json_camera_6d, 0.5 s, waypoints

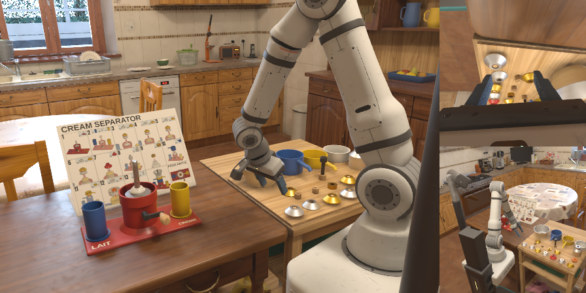R 158 117 1069, 39 69 61, -67 -24 70, 68. Base. Camera 582, -3 -94 -33
{"arm": {"position": [0.158, 0.117, 1.069], "rotation": [-0.627, 0.685, -0.371, -0.675, -0.240, 0.698], "gripper": 0.068}, "base": [0.000, 0.000, 0.000]}

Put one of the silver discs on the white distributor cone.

{"arm": {"position": [0.227, 0.156, 1.089], "rotation": [-0.635, 0.682, -0.364, -0.665, -0.243, 0.706], "gripper": 0.068}, "base": [0.000, 0.000, 0.000]}
